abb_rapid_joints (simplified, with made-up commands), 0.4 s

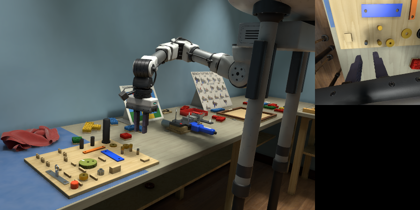R joints 5 103 -97 125 -83 77 15, 454 327 109, 0 -1 -100, 97 24 -1, 25. Torso joints 615. Base. Camera -254 925 397, 71 -68 -20, -68 -73 7
MoveAbsJ [5.1,103.0,-97.3,125.5,-83.0,76.8,14.9], v10, fine, tool0;
g_MoveTo 25.1;
Set_torso [615.2];
Set_base [0.0,0.0,0.0];

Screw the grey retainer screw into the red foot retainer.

MoveAbsJ [2.7,100.9,-100.3,124.4,-86.6,75.4,16.2], v80, fine, tool0;
Set_torso [616.5];
